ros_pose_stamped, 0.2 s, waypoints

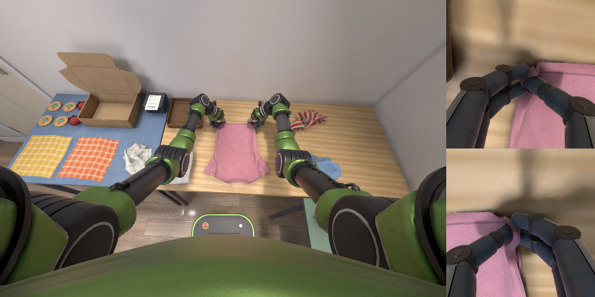R 685 -196 27, 16 0 -99, 0 -100 0, 0, tips 0 -12 143, 12 -1 144, -12 -1 144. L 684 39 27, 16 0 -99, 0 -100 0, 0, tips 0 12 143, 12 1 145, -12 1 145. Base. Head 0 63. Camera 99 -1 863, 45 0 -89, 0 -100 0
right_pose: {position: {x: 0.6851, y: -0.1960, z: 0.0275}, orientation: {x: -0.997, y: -0.001, z: -0.082, w: 0.000}}
right_gripper: {position: 0.0000}
right_thumb: {thumb_x: 0.0000, thumb_y: -0.0121, thumb_z: 0.1431}
right_index: {index_x: 0.0115, index_y: -0.0015, index_z: 0.1442}
right_middle: {middle_x: -0.0115, middle_y: -0.0011, middle_z: 0.1440}
left_pose: {position: {x: 0.6843, y: 0.0395, z: 0.0270}, orientation: {x: -0.997, y: -0.001, z: -0.078, w: 0.001}}
left_gripper: {position: 0.0000}
left_thumb: {thumb_x: 0.0000, thumb_y: 0.0120, thumb_z: 0.1431}
left_index: {index_x: 0.0115, index_y: 0.0007, index_z: 0.1445}
left_middle: {middle_x: -0.0115, middle_y: 0.0008, middle_z: 0.1448}
base: {forward: 0.0000, left: 0.0000, turn_left: 0.000}
head: {pan: 0.001, tilt: 1.099}

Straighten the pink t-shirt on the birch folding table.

right_pose: {position: {x: 0.6900, y: -0.1962, z: 0.0247}, orientation: {x: -0.996, y: 0.000, z: -0.086, w: 0.000}}
right_thumb: {thumb_x: 0.0000, thumb_y: 0.0122, thumb_z: 0.1289}
right_index: {index_x: 0.0115, index_y: -0.0193, index_z: 0.1339}
right_middle: {middle_x: -0.0115, middle_y: -0.0187, middle_z: 0.1331}
left_pose: {position: {x: 0.6895, y: 0.0394, z: 0.0234}, orientation: {x: -0.997, y: -0.001, z: -0.083, w: 0.001}}
left_thumb: {thumb_x: 0.0000, thumb_y: -0.0126, thumb_z: 0.1287}
left_index: {index_x: 0.0115, index_y: 0.0192, index_z: 0.1338}
left_middle: {middle_x: -0.0115, middle_y: 0.0192, middle_z: 0.1337}
base: {forward: 0.0001, left: 0.0000, turn_left: 0.000}
